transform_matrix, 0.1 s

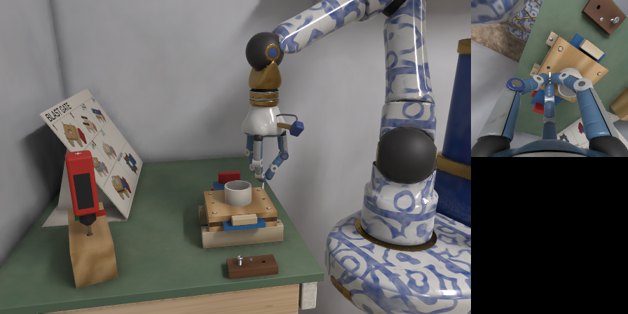R 300 -148 972, 0 1 -100, 97 -25 0, 6, tips 0 -10 146, 10 6 147, -10 6 146. Base. Camera 639 493 1248, -37 -87 -31, -92 40 -1
matrix: 0.248 0.969 0.002 0.300 0.969 -0.248 0.006 -0.148 0.007 0.000 -1.000 0.972; gripper: 0.006; thumb: 0.000 -0.010 0.146; index: 0.010 0.006 0.147; middle: -0.010 0.006 0.146
base: 0.000 0.000 0.000

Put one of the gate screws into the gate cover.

matrix: 0.249 0.968 0.004 0.298 0.968 -0.250 0.002 -0.150 0.002 0.003 -1.000 0.961; gripper: 0.000; thumb: 0.000 -0.005 0.144; index: 0.002 0.002 0.143; middle: -0.003 0.002 0.143
